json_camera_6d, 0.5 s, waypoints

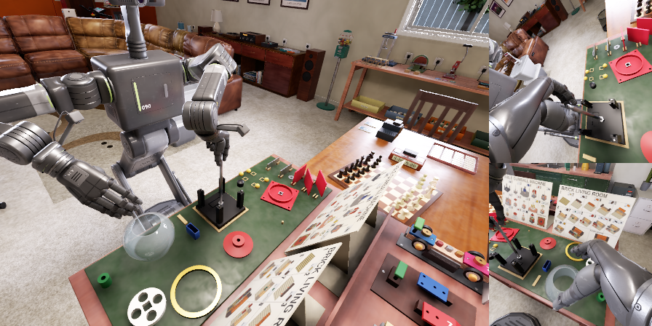R -315 76 596, 28 44 85, 78 42 -47, 96, tips 15 -12 123, 21 106 124, 4 106 125, -13 107 122, -28 104 102. L -77 -11 734, -7 80 59, -23 57 -79, 13, tips 15 -33 124, 23 -61 125, 6 -61 125, -10 -40 66, -21 -39 60. Base. Camera 680, 7 -80 -59
{"right": {"position": [-0.315, 0.076, 0.596], "rotation": [0.562, -0.796, 0.225, 0.778, 0.416, -0.471], "gripper": 0.096, "thumb": [0.015, -0.012, 0.123], "index": [0.021, 0.106, 0.124], "middle": [0.004, 0.106, 0.125], "ring": [-0.013, 0.107, 0.122], "little": [-0.028, 0.104, 0.102]}, "left": {"position": [-0.077, -0.011, 0.734], "rotation": [0.971, 0.189, -0.148, -0.231, 0.567, -0.791], "gripper": 0.013, "thumb": [0.015, -0.033, 0.124], "index": [0.023, -0.061, 0.125], "middle": [0.006, -0.061, 0.125], "ring": [-0.010, -0.040, 0.066], "little": [-0.021, -0.039, 0.060]}, "base": [0.000, 0.000, 0.000]}

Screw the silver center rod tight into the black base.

{"right": {"position": [-0.314, 0.076, 0.596], "rotation": [0.562, -0.796, 0.226, 0.778, 0.416, -0.471], "gripper": 0.096, "thumb": [0.015, -0.012, 0.123], "index": [0.021, 0.106, 0.124], "middle": [0.004, 0.106, 0.125], "ring": [-0.013, 0.107, 0.122], "little": [-0.028, 0.104, 0.102]}, "left": {"position": [-0.077, -0.011, 0.735], "rotation": [0.965, 0.204, -0.164, -0.253, 0.563, -0.787], "gripper": 0.005, "thumb": [0.015, -0.037, 0.124], "index": [0.023, -0.056, 0.125], "middle": [0.006, -0.055, 0.125], "ring": [-0.010, -0.040, 0.066], "little": [-0.021, -0.039, 0.060]}, "base": [0.000, 0.000, 0.000]}
